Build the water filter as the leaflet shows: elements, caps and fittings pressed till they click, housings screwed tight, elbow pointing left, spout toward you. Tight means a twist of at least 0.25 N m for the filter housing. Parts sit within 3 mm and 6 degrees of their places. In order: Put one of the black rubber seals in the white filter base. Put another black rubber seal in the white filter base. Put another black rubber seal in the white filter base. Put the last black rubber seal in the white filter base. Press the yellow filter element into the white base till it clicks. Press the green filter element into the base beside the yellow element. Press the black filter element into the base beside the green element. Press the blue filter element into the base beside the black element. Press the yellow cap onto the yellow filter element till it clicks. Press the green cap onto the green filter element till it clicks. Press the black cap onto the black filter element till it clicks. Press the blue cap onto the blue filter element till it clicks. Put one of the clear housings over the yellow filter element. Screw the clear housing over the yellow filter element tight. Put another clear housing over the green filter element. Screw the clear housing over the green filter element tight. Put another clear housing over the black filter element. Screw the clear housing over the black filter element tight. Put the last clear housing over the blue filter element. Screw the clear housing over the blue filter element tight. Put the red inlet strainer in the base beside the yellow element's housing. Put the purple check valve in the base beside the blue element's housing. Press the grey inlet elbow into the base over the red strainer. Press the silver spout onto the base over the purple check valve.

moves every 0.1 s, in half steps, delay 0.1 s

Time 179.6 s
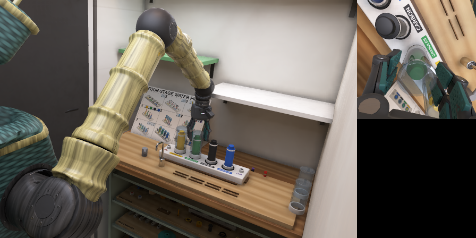C519 R533623556499600499403499477063e485506461

R510456473497494503507
R525470444494486507500
R538490414493480510500e552478441
R552504399493478510500e566480432
R564510391493474508500e568484431
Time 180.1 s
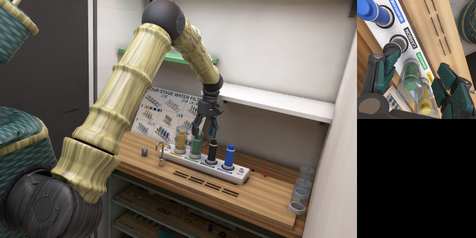C519 R540616541494600495406493466070e490500452

R573510396494472505500e563490436
R580510401496474502500e557494438
R588506404497474499500e554496440
R592504407497472497500e552500441
R593504411496472495500e551502443
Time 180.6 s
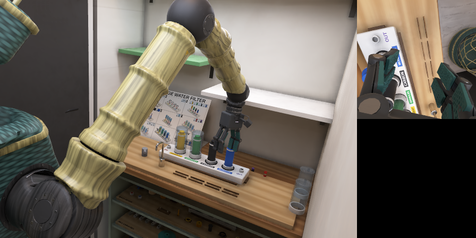C519 R562618514493599491418489444070e507497433

R594504413497474493500e547504443
R598502415497474493500e543506445
R601500418498472490500e540508448
R607498426499472487500e536508455
R611498436500472485500e534512460
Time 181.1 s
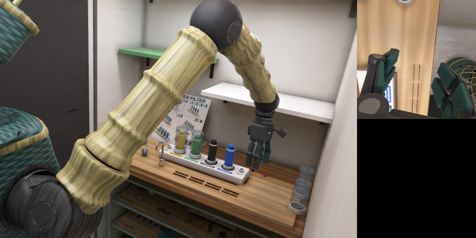C519 R589619491502599488435493425070e521499417

R616498446498474481500e534516469
R616500455498476481500e536522479
R606508473498482486500e539530493
R586514491499490489500
R561516503499496494500
